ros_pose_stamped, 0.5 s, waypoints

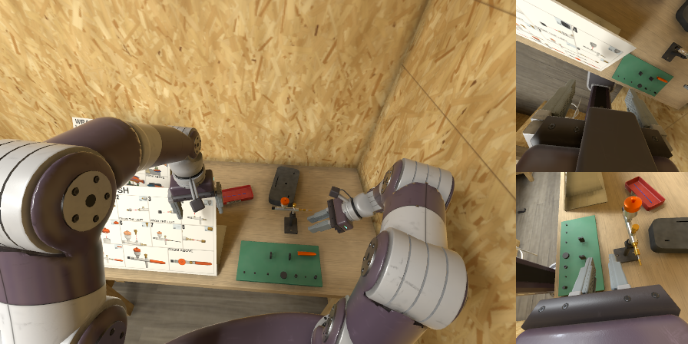R 404 -264 130, 19 70 -68, 97 -25 1, 26. L 407 71 291, 0 0 -100, 0 -100 0, 94. Base. Camera 21 -15 812, 68 -12 -72, -17 -99 0
right_pose: {position: {x: 0.4044, y: -0.2643, z: 0.1302}, orientation: {x: -0.724, y: -0.564, z: -0.317, w: 0.239}}
right_gripper: {position: 0.0263}
left_pose: {position: {x: 0.4070, y: 0.0715, z: 0.2908}, orientation: {x: -1.000, y: 0.000, z: 0.002, w: 0.001}}
left_gripper: {position: 0.0940}
base: {forward: 0.0000, left: 0.0000, turn_left: 0.000}

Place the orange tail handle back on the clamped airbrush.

right_pose: {position: {x: 0.3671, y: -0.2497, z: 0.0805}, orientation: {x: -0.771, y: -0.599, z: -0.169, w: 0.132}}
left_pose: {position: {x: 0.4073, y: 0.0718, z: 0.2909}, orientation: {x: -1.000, y: 0.000, z: 0.001, w: 0.000}}
